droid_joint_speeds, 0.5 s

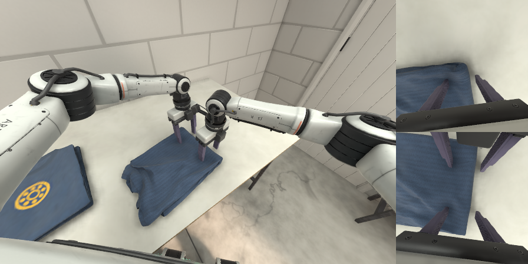R joints 81 10 -91 78 -99 82 17, 493 12 29, 5 6 -100, 78 -62 0, 81. L joints 92 17 -110 59 106 -75 -89, 576 127 26, -4 -5 -100, 79 -62 0, 81. Torso joints 332. Base. Head 8 46. Camera 150 11 503, 69 10 -72, 14 -99 0

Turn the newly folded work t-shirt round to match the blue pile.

[-0.01, 0.00, -0.01, -0.01, -0.01, -0.01, 0.00, 0.36, -0.01, 0.00, 0.00, -0.01, -0.01, 0.01, 0.00, 0.37, 0.000, 0.000, 0.000, 0.000, 0.00, 0.00]
